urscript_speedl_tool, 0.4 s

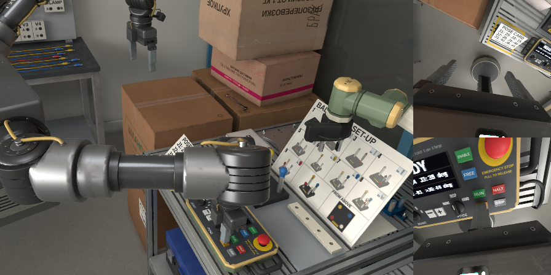R 100 805 770, 0 100 1, 43 1 -90, 0. L -180 485 1218, 0 100 0, 61 0 -79, 110. Base. Camera 862, 3 53 85, 100 -6 0

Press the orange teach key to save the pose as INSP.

speedl(in_tool([-0.002, -0.001, 0.017, 0.00, 0.00, 0.00]), a=5) # right
rq_move(254) # right
speedl(in_tool([0.000, 0.000, 0.000, 0.00, 0.00, 0.00]), a=5) # left
rq_move(0) # left
set_base([0.000, 0.000, 0.000])
